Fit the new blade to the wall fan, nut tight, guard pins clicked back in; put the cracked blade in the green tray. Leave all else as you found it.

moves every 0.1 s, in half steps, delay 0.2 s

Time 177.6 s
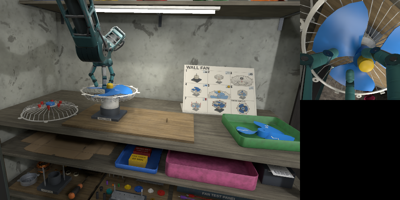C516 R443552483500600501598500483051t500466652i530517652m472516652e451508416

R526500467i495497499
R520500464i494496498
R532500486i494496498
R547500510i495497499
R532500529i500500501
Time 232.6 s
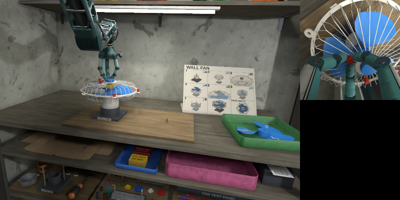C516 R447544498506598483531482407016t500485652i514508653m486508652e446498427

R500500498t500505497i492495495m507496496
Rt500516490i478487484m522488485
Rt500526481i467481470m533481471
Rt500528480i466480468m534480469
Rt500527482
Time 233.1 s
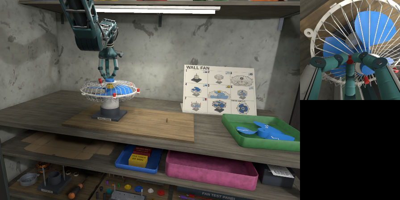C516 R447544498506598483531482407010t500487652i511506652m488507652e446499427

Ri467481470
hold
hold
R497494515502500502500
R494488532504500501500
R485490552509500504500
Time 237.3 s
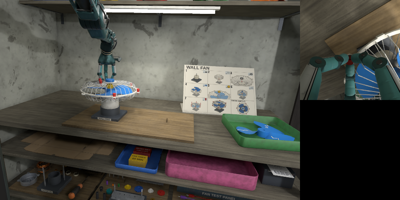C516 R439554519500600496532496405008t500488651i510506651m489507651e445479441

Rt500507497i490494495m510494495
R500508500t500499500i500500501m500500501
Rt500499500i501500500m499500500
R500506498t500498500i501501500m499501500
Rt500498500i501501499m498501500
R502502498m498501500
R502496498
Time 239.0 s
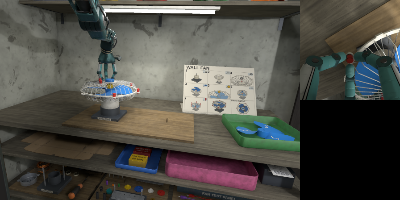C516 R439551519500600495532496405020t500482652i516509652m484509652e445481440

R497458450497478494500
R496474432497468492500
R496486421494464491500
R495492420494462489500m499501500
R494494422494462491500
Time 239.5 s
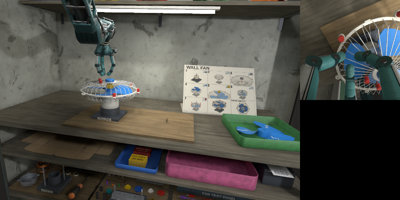C516 R439541508505600495548493413021t500481652i516509652m484509652e444493432

R494494424492462491500
R496500434492468491500
R500514453495478495500
R501526473497488496500
R502524489498496498500
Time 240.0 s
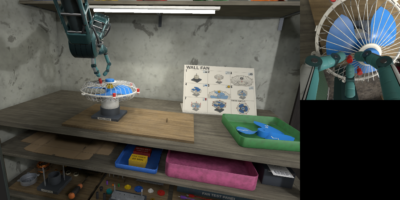C516 R438540489515599494572485432022t500481652i516509652m483510652e443504420

R502516500
hold
R500504500
hold
hold
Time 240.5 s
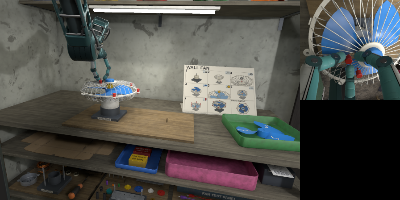C516 R439544487516598494574483434022t500481652i516509652m483510652e443507417

R498500500
R496500501
hold
hold
hold
Rt500504500i496498500m504498500
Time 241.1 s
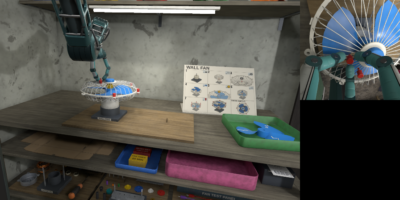C516 R438544487516598494574484434022t500481652i516509652m483510652e443507417

hold
Rt500504500i496498500
Rt500504500i496497500m504498500
Rt500504500i496497500m504498500
Rt500499500i499499500m501500500
Rt500511494i485491490m514492491
Rt500522486i472484478m527484479
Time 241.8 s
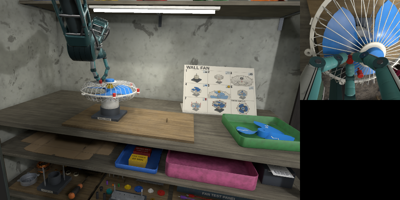C516 R438544487516598494574484434012t500486653i512507653m487508653e443507417

Rt500530480i465480467m535480468
Rt500528481i466480469m534480470
Ri467481470
hold
hold
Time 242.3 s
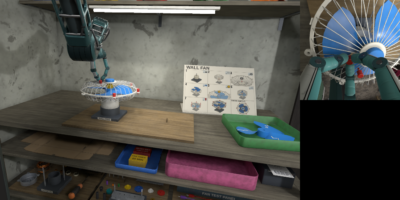C516 R438544487516598494574484434008t500488651i510506651m489506651e443507417

R491494504500496502500
R481490506500490502500
R471490507499482504500
R461496509499474508500
R455500510500468510500
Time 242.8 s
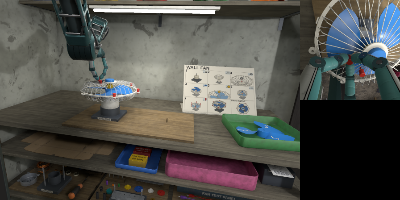C516 R435543488516599495577484438008t500488651i510506651m489506651e442506418

R455500508498466511500
R453500509498468511500
R453500509500468510500
R457502510500468510500
R463506509499470508500
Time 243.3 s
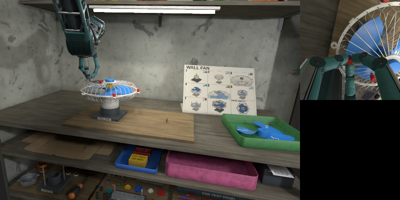C516 R423543490508600497592491463008t500488651i510506651m489506651e440503422

R472516505499480506500
R484526501501490504500
R494526501
R498518500
R500510500
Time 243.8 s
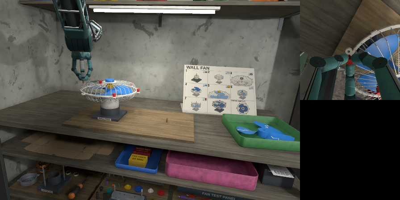C516 R416547492503600498598496481008t500488651i510506651m489506651e438500425

hold
hold
hold
R500506498
R500512498500500498500
R500514498
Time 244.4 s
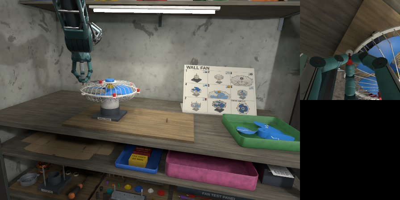C516 R415549492503600498598496481008t500488651i510506651m489506651e438500425

R500512500
R500510500
R500510498
R500510498
hold
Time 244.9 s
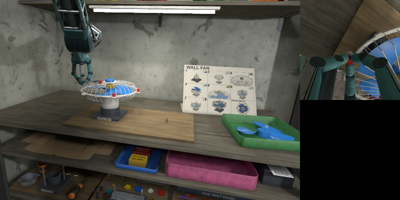C516 R415551492504600498598496481008t500488651i510506651m489506651e438500425

Ri468481471m533479470
Rm533479470
R502506500m533479470
R502512500i468481472m533479471
R500520500m533479471
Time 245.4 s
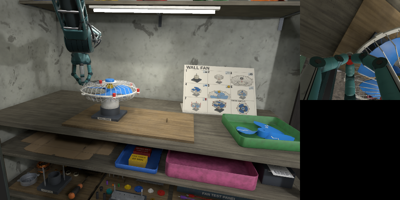C516 R415552492504600498598496481008t500488651i510506651m489506651e438500425

R500526498m533479471
R502528498m533479471
R502522500m533479471
Rm533479471
R502512500i467481470
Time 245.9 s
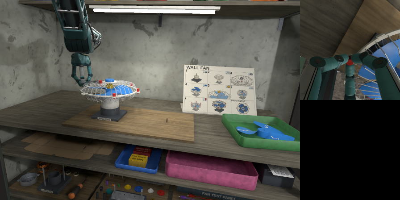C516 R415554492504600499598496480008t500488651i510506651m489506651e438500425

R502506500
hold
hold
R502506498
hold
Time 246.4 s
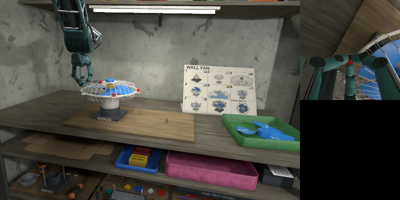C516 R415554492504600498598496480008t500488651i510506651m489506651e438501425

hold
Rt500525484i469482474m531482475
R502508498t500512494i485491491m515491491
Rt500499500i499500500m501500500
R502506498t500499500i501500500m499500500
R502504500t500499500i501501500m499501500
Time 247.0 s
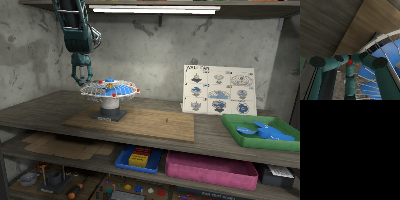C516 R415554492504600498598496480008t500488651i510506651m489507651e438501424

R502502500t500498500i501501500m498501500
R502498500i501501500
R502494500t500498499
Rt500500499m499501500
Ri501500499
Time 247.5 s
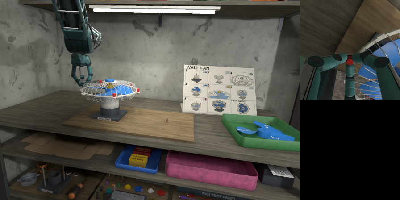C516 R415554492504600498598496481014t500484651i512507652m487508651e438501424

Rt500501500
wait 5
Rt500496501i504502501m497502501
Rt500495501i505503501m496502501
Rt500494501m496502501
Ri503502501m496502501
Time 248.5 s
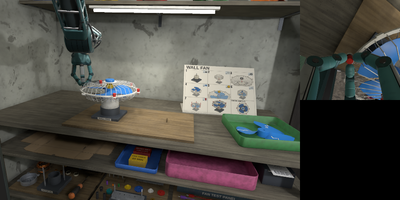C516 R416553492504600498598496481016t500484651i514508651m485509651e438500425

Rt500498501m496502501
hold
Rm499501500
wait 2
R500478498t500501500
R503456495t500507497i492496497m508496497
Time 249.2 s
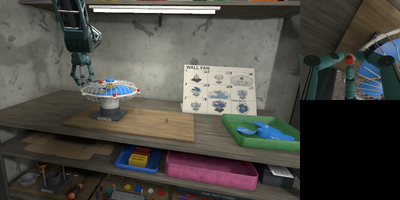C516 R415553492504600498598496481028t500478653i519511652m481511652e438500425

R521444484502500500500t500515493i482490490m518490490
R545448469506500497500t500522489i473485483m527485483
R567464453508500497500t500495503i504503503m495503503
R583480442508500497500t500490506m490506507
R586490437509498496500
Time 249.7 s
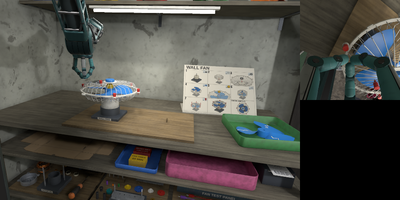C516 R420543489505600500598495480000t500491647i506503645m494504645e440503422

R581494442509498496500
R560508459506500497500t500499500
R538522477502500498500
R517526493
R506520501
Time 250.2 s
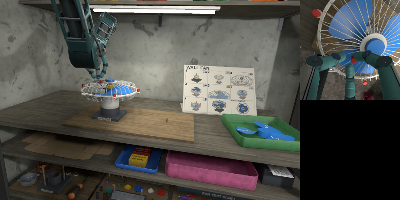C516 R439539476507599509598495481021t500481653i516509652m484509652e448512409

R502510502
hold
hold
R500500500
Rt500503500i498499500m502499500
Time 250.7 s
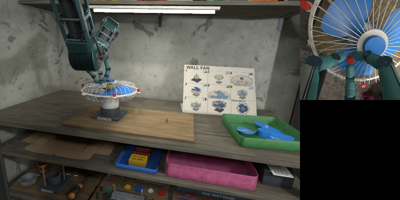C516 R442544474508599509598494481021t500481652i516509652m484509652e449514406

Rt500505500i496498500m504498500
hold
Rt500505500i496498500m504498500
Rt500505500i496498500m504498500
Rt500501499i499499499m501499499
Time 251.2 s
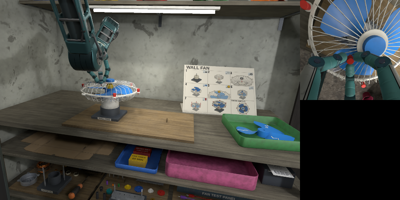C516 R442544474508599509598494481016t500484652i514508652m486508652e449514407

Rt500511493i485491490m515491490
Rt500522485i472484478m528484478
Rt500529480i465480469m535480469
hold
Rt500527482m534481471
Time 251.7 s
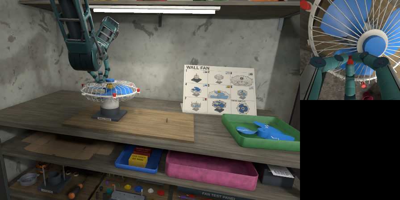C516 R442544474508599509598494481010t500487652i512507652m488507651e449514407

hold
hold
R490494490
R477490476496500503500
R462492458492500503500
R451498446489500506500
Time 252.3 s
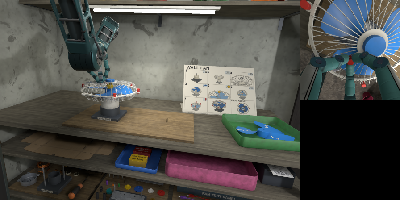C516 R442544474508599509598494481008t500489651i511506651m489506651e448514406

R446502441489500506500
R449506442489500506500
R466518459491502504500
R482530481
R495528493
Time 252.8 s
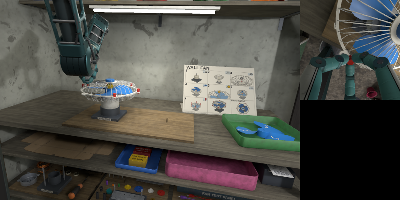C516 R429543460503600500598497481008t500489651i511506651m489506651e444517399

R500518498
R500510500
hold
R500502500
hold
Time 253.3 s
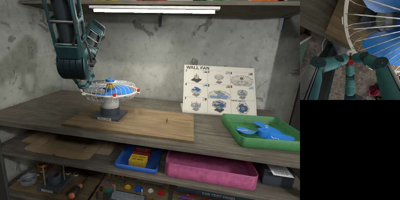C516 R427549457503600498598497480008t500489651i511506651m489506651e444519395

hold
hold
R502504500500500502500
R502510498
R502514498500500502500
R500512500
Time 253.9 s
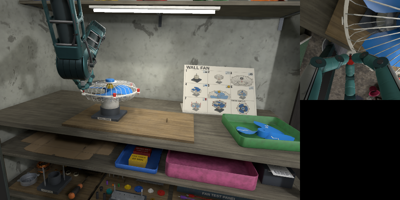C516 R427550457502600498598498480008t500489651i511506651m489506651e444519395

R500510500
R500512500
hold
hold
hold
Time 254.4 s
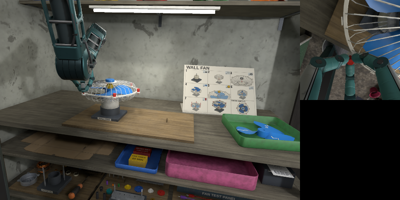C516 R427552457501600498598499481008t500489651i511506651m489506651e444519394

R500514500t500526483i466481470m534481470
R502522500
R502526498
R502528498
Ri466482471m534482471
hold
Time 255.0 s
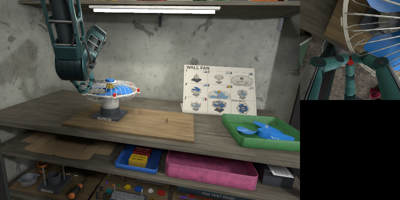C516 R427554457501600499598499480008t500489651i511506651m489506651e444519393

R502512500
R502506500
Rt500527482
hold
hold
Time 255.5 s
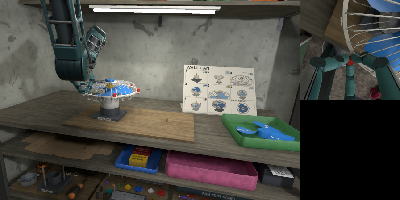C516 R427554457501600499598499480008t500489651i511506651m489506651e444519393

Rt500514492i481489488m519489488
R500508500t500499500i499500500m501500500
Ri501500500m499500500
Rt500499500i501501500m499501500
R500504500t500499500i501501500m499501500
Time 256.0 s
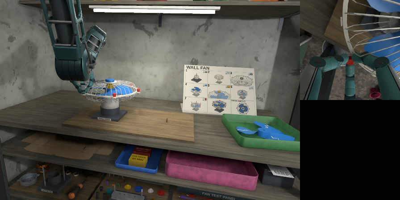C516 R427554457501600499598499480010t500487651i512507651m488507651e444519393

R500500498t500499499i502501500
R500496498t500499499
R500494500
R500494500
hold
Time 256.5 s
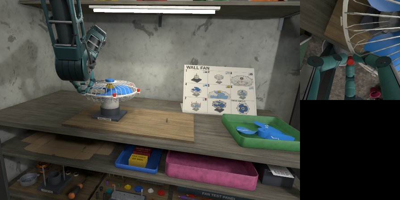C516 R427554457501600498598498480014t500485650i514508651m486508651e444519393

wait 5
Rt500495501i504502501m496502500
Rt500494502i506503502m495503501
Rt500494502i507504502
Ri506504502m497502501
Ri505503501
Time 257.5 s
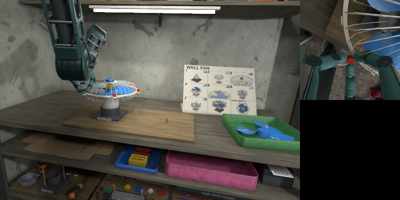C516 R427553457501600498598498481021t500481651i516509651m484509651e444519393

Rt500499500
Ri503502501
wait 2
R502480502500504500500t500494500i507504500m494503500
R502456502500506500500t500488500i513508499m489506500
R503438504500508500500t500484500i519511498m485508500
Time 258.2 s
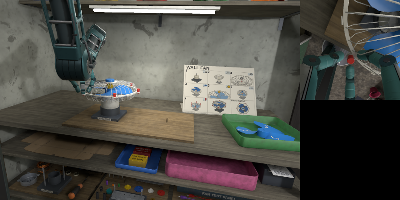C516 R427553457501600498598498480029t500478652i521512653m481511652e444519393

R505432503500512500500t500484500i513508499m485508500
R509440506500520500500i506504500
R514452510500528500500
R519460513500534502500
R521462516500536502500
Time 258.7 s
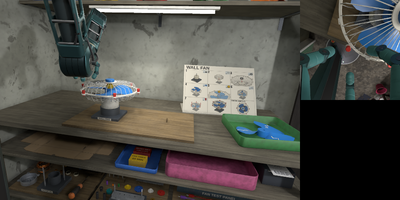C516 R429537458501600499595499468069t500458652i539522652m464521652e444517399

R524462518500536500500
R524462518500536500500
R524460518502538500500i499500500
R524460518502538500500
R524462518502536500500
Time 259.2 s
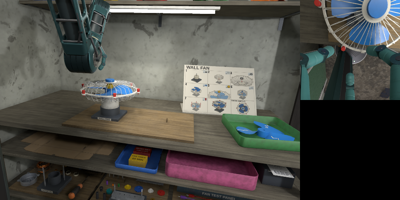C516 R434527463499600499579500439071t500457652i538522652m462522652e446515404

R523464516500534500500
R521470514500528500500
R514476512502522500500
R509486506502514500500
R505492503500508500500
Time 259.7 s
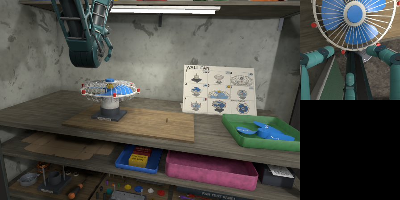C516 R440518467499600500557501418070t500457652i538522652m462522652e448511410

hold
hold
hold
hold
hold
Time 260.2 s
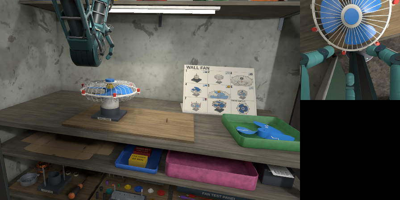C516 R441517468499600500553501415070t500457652i538522652m462522652e448511412

hold
hold
hold
hold
hold
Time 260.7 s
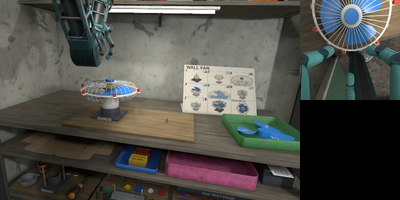C516 R441517468499600500553501415070t500457652i538522652m462522652e448511412

done
